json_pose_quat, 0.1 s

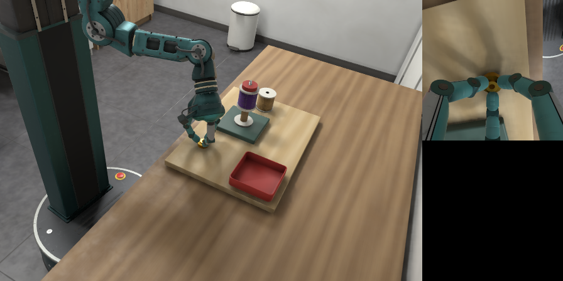R 428 73 843, 0 0 -100, -81 58 0, 16, tips 0 -16 150, 14 8 151, -15 9 151. Base. Camera 845 -594 1520, -38 65 -65, 82 57 9
{"arm": {"position": [0.428, 0.073, 0.843], "rotation": [0.000, -0.457, 0.890, 0.002], "gripper": 0.016, "thumb": [0.000, -0.016, 0.150], "index": [0.014, 0.008, 0.151], "middle": [-0.015, 0.009, 0.151]}, "base": [0.000, 0.000, 0.000]}

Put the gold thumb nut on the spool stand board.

{"arm": {"rotation": [0.000, -0.453, 0.892, 0.002], "gripper": 0.002, "thumb": [0.000, -0.009, 0.147], "index": [0.002, 0.001, 0.144], "middle": [-0.002, 0.001, 0.144]}}
